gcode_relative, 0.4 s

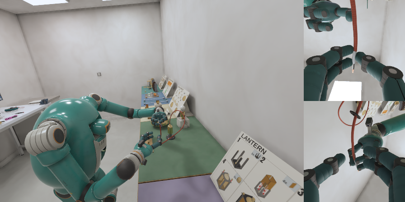R 459 -113 250, 54 84 4, -84 54 -2, 28, tips 0 -23 146, 12 22 146, -12 22 146. L 492 -50 300, -9 -99 14, 99 -8 13, 1, tips 0 9 147, 12 -9 148, -12 -9 147. Base. Camera 453 -738 643, 1 95 -30, 99 -5 -10

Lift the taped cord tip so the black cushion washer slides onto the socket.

T1 G91 G1 X-2.5 Y-2.2 Z-0.3 A0.0 B0.1 C-0.2 S28.2
T2 G91 G1 X-0.1 Y1.8 Z3.2 A0.0 B0.0 C0.5 S0.0
